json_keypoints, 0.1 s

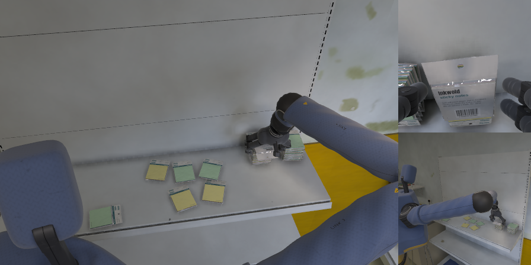R 867 -226 103, 37 21 -91, -36 93 7, 95, tips 0 -59 177, 15 58 178, -15 59 178. Base. Camera -138 -337 1082, 69 27 -67, 35 -94 -1
{"arm": {"points": [822.8, -250.8, 211.6, 888.0, -279.3, 99.1, 846.5, -172.2, 106.8], "thumb": [0.0, -59.2, 176.5], "index": [15.2, 57.9, 178.0], "middle": [-15.2, 59.1, 178.1]}, "base": [0.0, 0.0, 0.000]}

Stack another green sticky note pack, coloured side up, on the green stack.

{"arm": {"points": [822.9, -250.7, 211.7, 887.1, -277.1, 99.3, 847.3, -174.2, 106.7], "thumb": [0.0, -54.2, 176.5], "index": [15.2, 54.2, 178.0], "middle": [-15.2, 62.7, 178.1]}}
